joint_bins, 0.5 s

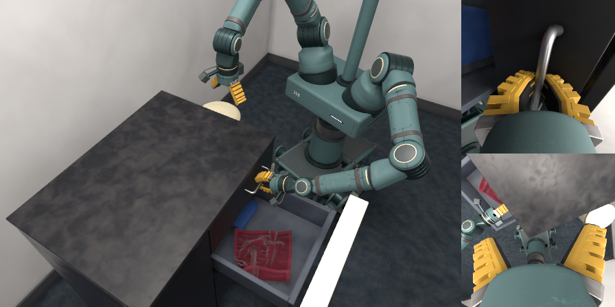R joints -21 32 -10 91 -16 62 21, 571 -106 441, 0 0 -100, 0 -100 0, 87. L joints 49 83 40 99 20 15 -44, 544 53 105, 29 -86 -42, 14 -40 91, 5. Torso joints 115. Camera 1143 607 1146, -43 -53 -74, -77 64 -1

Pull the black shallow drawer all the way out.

128 128 128 128 128 128 128 254 128 128 128 128 128 128 128 0 128
